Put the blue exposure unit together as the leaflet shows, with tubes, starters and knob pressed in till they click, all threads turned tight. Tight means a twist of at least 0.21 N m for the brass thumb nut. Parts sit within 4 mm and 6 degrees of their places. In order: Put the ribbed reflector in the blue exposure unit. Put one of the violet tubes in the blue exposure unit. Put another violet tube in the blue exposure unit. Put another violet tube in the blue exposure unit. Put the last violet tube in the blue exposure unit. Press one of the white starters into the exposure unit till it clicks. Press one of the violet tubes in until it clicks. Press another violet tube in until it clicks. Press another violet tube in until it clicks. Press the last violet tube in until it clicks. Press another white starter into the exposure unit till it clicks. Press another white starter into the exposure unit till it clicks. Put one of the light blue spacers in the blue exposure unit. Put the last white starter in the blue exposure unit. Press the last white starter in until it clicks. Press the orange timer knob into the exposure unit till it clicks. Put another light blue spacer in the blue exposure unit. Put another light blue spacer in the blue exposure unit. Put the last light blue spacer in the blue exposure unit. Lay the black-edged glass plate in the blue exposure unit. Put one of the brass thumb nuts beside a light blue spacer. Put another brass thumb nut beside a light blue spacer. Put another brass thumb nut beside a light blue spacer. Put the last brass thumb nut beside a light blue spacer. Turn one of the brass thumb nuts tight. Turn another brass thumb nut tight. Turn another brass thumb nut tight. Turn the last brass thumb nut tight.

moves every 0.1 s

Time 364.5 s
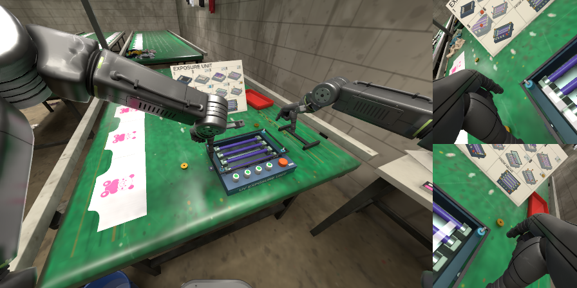C542 R568585377500600501465499594060t513489603i513587605m505536563r492534555l482533550e608540287 L490585345499600500538500408060t513510603i513413605m505464562r492467555l482467550e435508296 E500542

R499499499
hold
L499499499
Ri501502499m500500503
Ri503502500m499504519
Ri506502500m499522536
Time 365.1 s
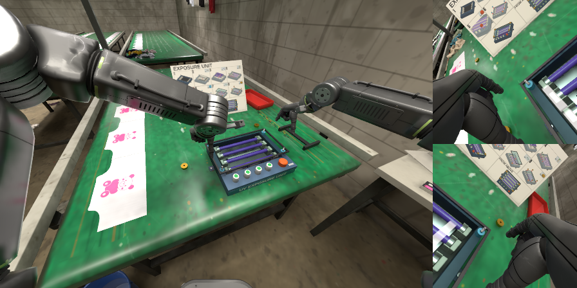C542 R568585377500600501465499594059t512489603i514587605m505536568r492534555l482533550e608540287 L490585345499600500538500408060t513510603i513413605m505464562r492467555l482467550e435508296 E500542

Ri506503499m500542537
Ri504501500m501550524
Rm501534508
Rm501518501
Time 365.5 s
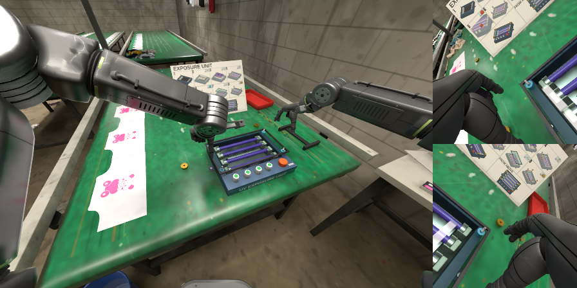C542 R568585377500600501465499594080t512489603i520588605m505586605r492534555l482533550e608540287 L490585345499600500538500408060t513510603i513413605m505464562r492467555l482467550e435508296 E500542

hold
hold
hold
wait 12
R484499492500496500500t500504501i500496501m500496500 L486500504500503502500t499492501i499504501
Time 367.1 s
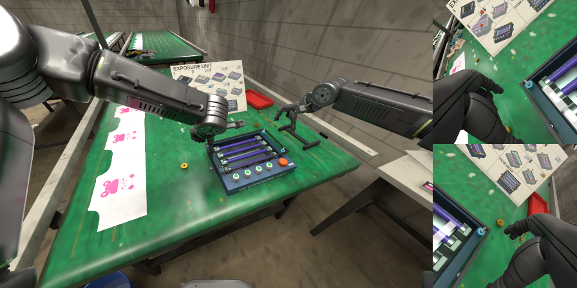C542 R568585377500600501465499594080t512489603i520589604m506590606r492534555l482533550e608540287 L490585345499600500538500408059t513510603i513413605m505464562r492467555l482467550e435508296 E500542

R468499485500491500500t500509501i500491501m500490500 L472499511501506504500t499486501i499510501
R449498476500485500500t500513501i500488501m500488500 L454499518501509506500t500485501i500512500e468503494
R437497470499481500500t500514501i500488500m500489500 L442499523501512508500t500488500i500508499e462504491
R430497467499478500500t500512500i500490500m500489500 L436499526501514510500t500489500e453513491
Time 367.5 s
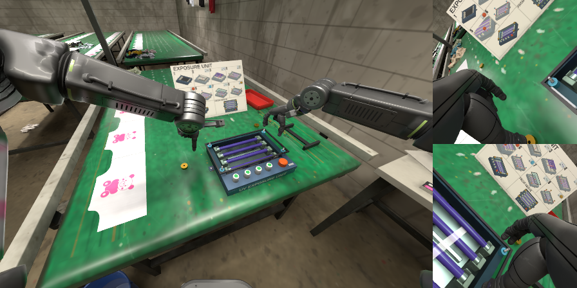C542 R551585369500600501449500586060t513503605i520575606m505577606r492534555l482533550e608540288 L474585351492600501527503404036t513494605i513427606m505464562r492467555l482467550e426509294 E500542

R427498465499477500500t500511500i500490500m500488500 L433499527501514511500t500494500i500505499e449521491
R426498465499477500500t500506500i500498500m500497500 L432500527501514511500t500495500e446530491
R426498465500477500500t501524496i499489499m500489498r500500498l500500498 L432500527501514511500i500505500e447535490
R426497465500476501500t500502500i500497500m500497500r500499500l501500500 L432500527501514511500t501500500i500501500e450539489
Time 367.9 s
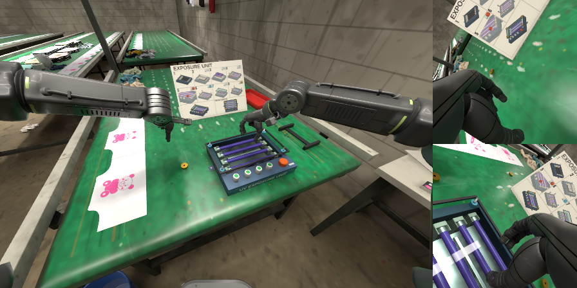C542 R527584357501600500428500570034t513520604i519566605m505566605r492534554l482533549e602538293 L451585361480598504510506401028t512488605i513432605m505464562r492467555l482467550e408517291 E500542

R428498466499477501500t501514497i500491499m500490498r500500499l500500499 L432499527501514511500t501486498i501515498m500500499r500500499l500500499e457536487
R437498470499480501500t500491501i501502500m500501501r500500501l500500501 L432499527502515511500t500499500i500502500m500499500r499500500l500500501e462534485
R450499475499484501500 L432500527502515512500t500485498i501515498m500500499r500500499l500500499e470527485
R469499484500490501500m500504501r500500501 L432500527502515512500t499506501i499495501m500500501r500500501l500500501
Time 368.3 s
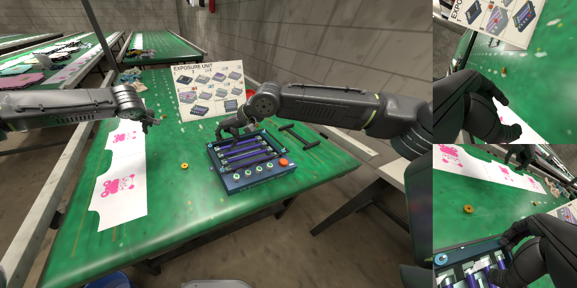C542 R507584348500600500414500552036t513516604i520565605m506565605r492534555l482533550e593536300 L428585371469594510491507401015t513479604i513442605m505463562r492467555l482467550e394529285 E500542

R485499491 L433499527501514512500
R496499497500498500500 L434499526501514511500e485520491
L434498526502514511500t500504500
L434499527502515511500
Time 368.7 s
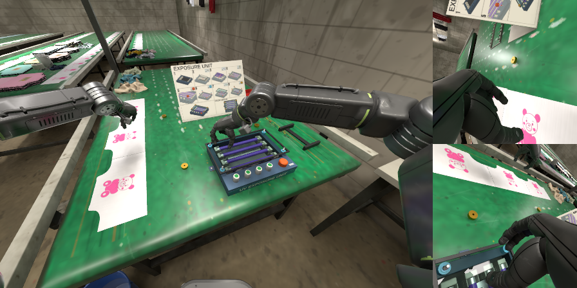C542 R504584347500600500413500549040t513513604i520566605m506566605r492534555l482533550e591536301 L404585380459590516474506404025t512487605i512435606m505463563r492467556l482467551e388536282 E500542

L433499527502515511500i500499500
L434498527501515511500
L436498526502514511500
L445498523502512510500
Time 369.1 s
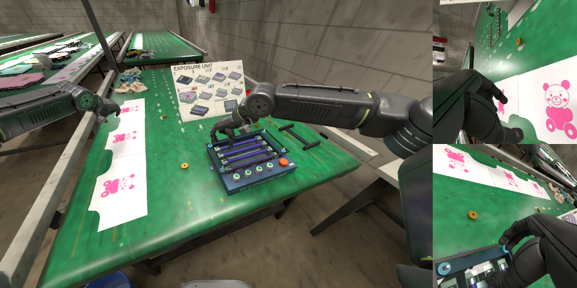C542 R504584347500600500413500549040t513513604i520566605m506566605r492534555l482533550e591536301 L381585389452584524457502410026t512487605i512434606m505463563r492467556l482467551e388541283 E500542

L457498518502510508500
L475498511
L490498505
L499498501501501501500
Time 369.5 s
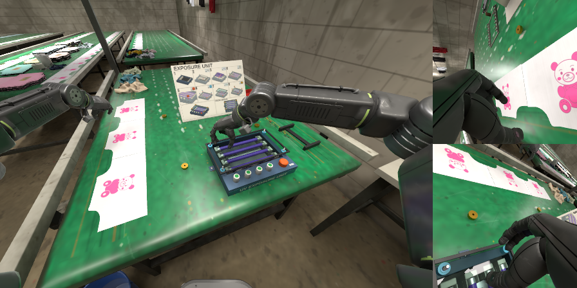C542 R504584347500600500413501549040t513513604i520566605m506566605r492534555l482533550e591536301 L372585393449581529451500413026t512487605i512434606m505463563r492467556l482467551e391545287 E500542

hold
hold
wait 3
R502500498 L503498498
L504498498
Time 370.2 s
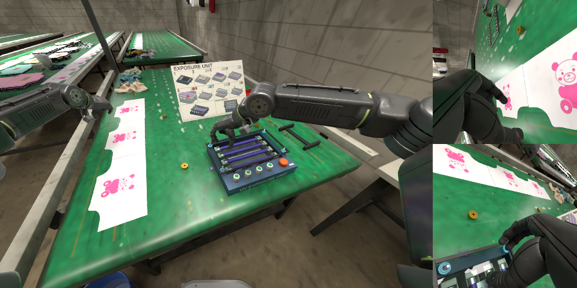C542 R504584347500600500413501549040t513513604i520566605m506566605r492534555l482533550e591536301 L372584393449581529451501413026t512487605i512434606m505463563r492467556l482467551e391545287 E500542

R502500499
L502498499
hold
hold
hold
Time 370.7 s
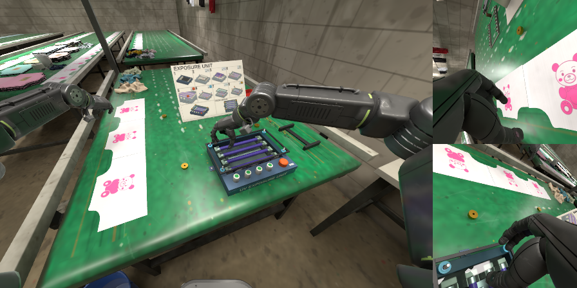C542 R505584347500600500413501549040t513513604i520566605m506566605r492534555l482533550e591536301 L372584394449581529451501413026t512487605i512434606m505463563r492467556l482467551e391545287 E500542

B499501501
B492505510
B479513524
B466520538
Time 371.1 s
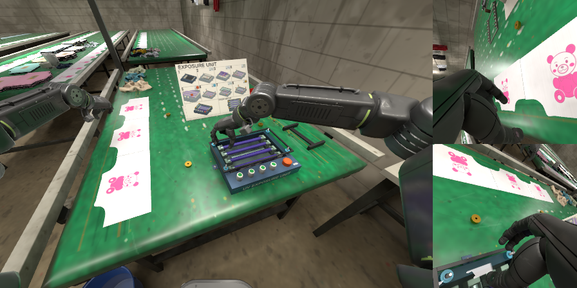C542 R504584346500600499413500549040t513513604i520566605m505566605r492534555l482533550e589536299 L372584393449581529451500413026t512487605i512434606m505463563r492467556l482467551e389544285 E500542

B457525547
B453527552
B455527550
B463522542
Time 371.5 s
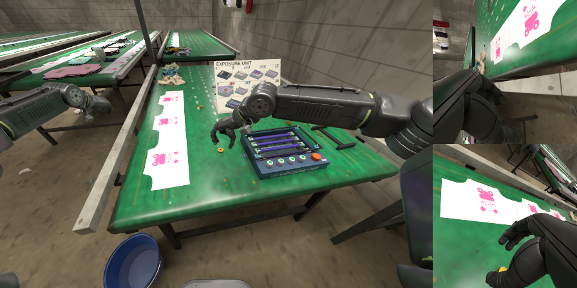C542 R505583347501600500413501549040t513513604i520566605m506566605r492534555l482533550e592536302 L373584394449581529451501413026t512487605i512434606m505463563r492467556l482467551e392545288 E500542

B474515529
B488508514
B495508507
B494518511
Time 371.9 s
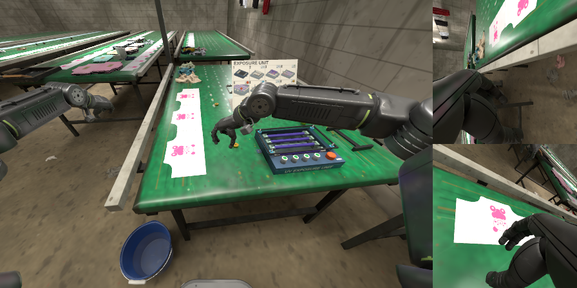C542 R505584347500600500413500549040t513513604i520566605m505566605r492534555l482533550e591537302 L373584394449581529451501413026t512487605i512434606m505463563r492467556l482467551e391545289 E500542

B488533520
B483544527
B480549530
B480546529
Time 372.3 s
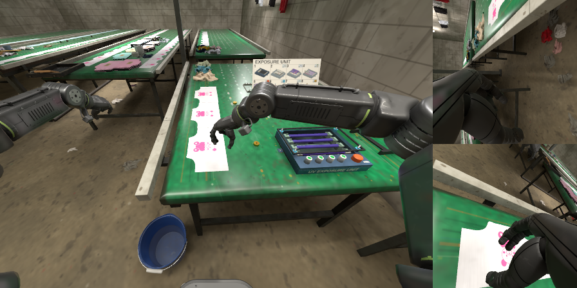C542 R504584346501600500413501549040t513513604i520566605m505566605r492534555l482533550e591536301 L372584393449581529451501413026t512487605i512434606m505463563r492467556l482467551e391545287 E500542

B484538523
B490524515
B497509506
hold
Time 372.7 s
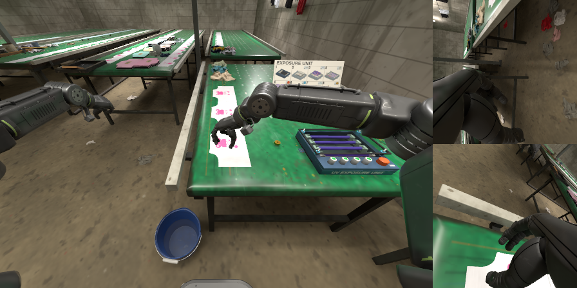C542 R506584347501600500413501549040t513513604i520566605m506566605r492534555l482533550e593537302 L374584394450581529451501413026t512487605i512434606m505463563r492467556l482467551e393545289 E500542

R504500500
hold
hold
hold
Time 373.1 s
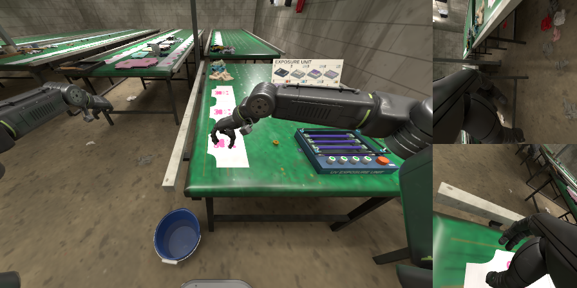C542 R504584347500600499413500549040t513513604i520566605m505566605r492534555l482533550e590536301 L372584393449581529451501413026t512487605i512434606m505463563r492467556l482467551e391545287 E500542

hold
hold
hold
hold
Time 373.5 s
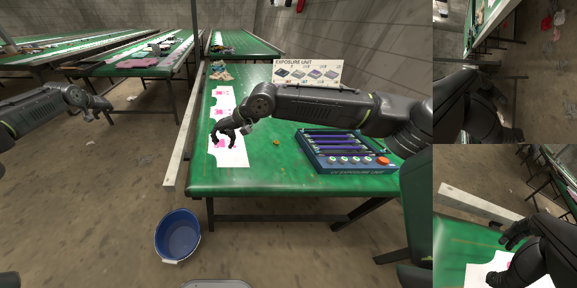C542 R505584347500600500413501549040t513513604i520566605m505566605r492534555l482533550e591536301 L372584394449581529451501413026t512487605i512434606m505463563r492467556l482467551e391545288 E500542

hold
hold
B500505500
B500513500
B500521500
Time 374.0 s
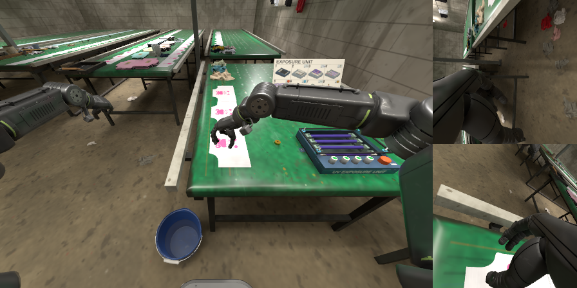C542 R504584347500600500413500549040t513513604i520566605m505566605r492534555l482533550e591536301 L372584394449581529451500413026t512487605i512434606m505463563r492467556l482467551e391545287 E500542

B500529500
B500537500
B500544500
B500549500
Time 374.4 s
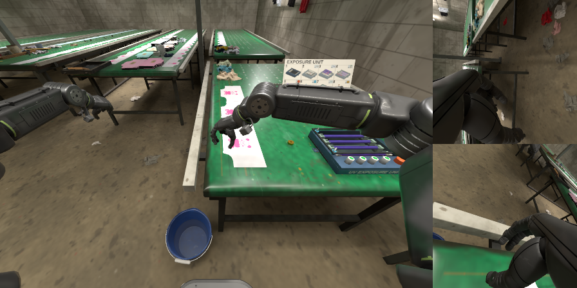C542 R504584347500600500413500549040t513513604i520566605m505566605r492534555l482533550e593536301 L372584394449581529451501413026t512487605i512434606m505463563r492467556l482467551e393545288 E500542

B500554500
B500559500
B500563500
B500565500
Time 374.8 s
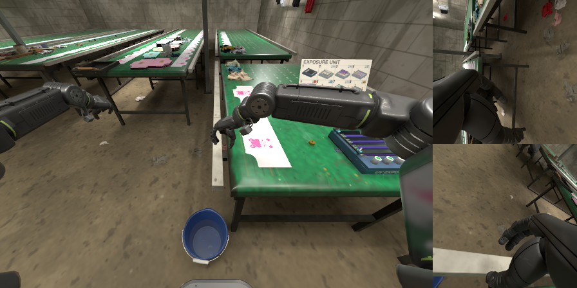C542 R504584347500600500413500549040t513513604i520566605m505566605r492534555l482533550e591536301 L372584394449581529451501413026t512487605i512434606m505463563r492467556l482467551e391545288 E500542

B500566500
B500566500
B500565500
B500563500
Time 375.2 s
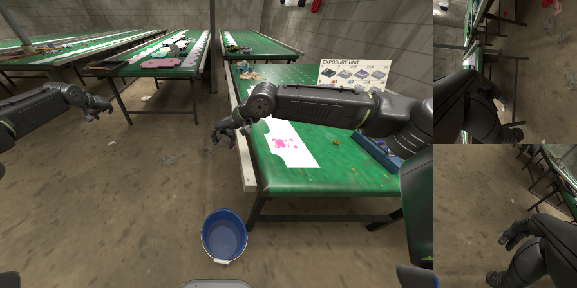C542 R505584347500600500413501549040t513513604i520566605m505566605r492534555l482533550e595536301 L373584394449581529451501413026t512487605i512434606m505463563r492467556l482467551e395545288 E500542

B500560500
B500556500
B500551500
B500545499
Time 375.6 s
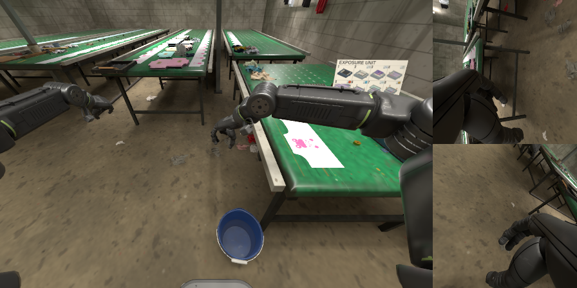C542 R505584347500600500413501549040t513513604i520566605m505566605r492534555l482533550e592536301 L373584394449581529451501413026t512487605i512434606m505463563r492467556l482467551e392545288 E500542

B500538499
B500531500
B500523501
B500515500
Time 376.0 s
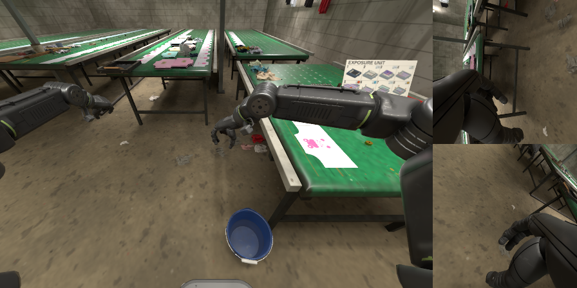C542 R505584347501600500413501549040t513513604i520566605m505566605r492534555l482533550e593536301 L373584394449581529451501413026t512487605i512434606m505463563r492467556l482467551e393545288 E500542

B500507500
B501506500
B503513500
B506525499
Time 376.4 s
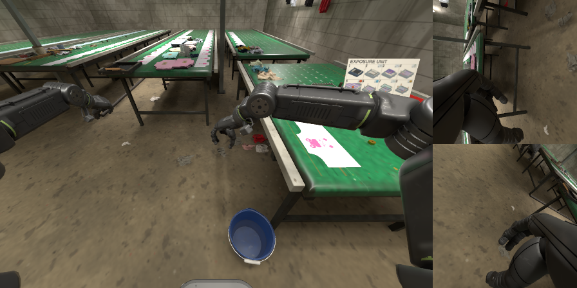C542 R504584347500600500413500549040t513513604i520566605m505566605r492534555l482533550e589536301 L372583394449581529451501413026t512487605i512434606m505463563r492467556l482467551e389545288 E500542

B508536500
B510545500
B511552500
B512557500
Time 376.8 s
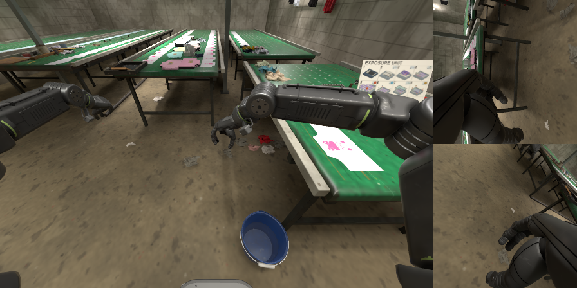C542 R505584347500600500413500549040t513513604i520566605m505566605r492534555l482533550e594536300 L372584394449581529451501413026t512487605i512434606m505463563r492467556l482467551e394545287 E500542

B513560500
B513561500
B513559500
B512555500
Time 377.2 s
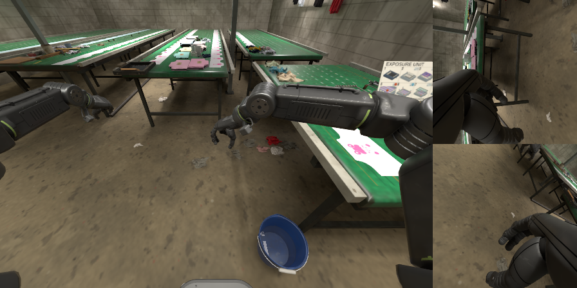C542 R505584347501600500413501549040t513513604i520566605m505566605r492534555l482533550e595536300 L373585394449581529451501413026t512487605i512434606m505463563r492467556l482467551e395545287 E500542

B511550500
B509542500
B507532500
B504522500
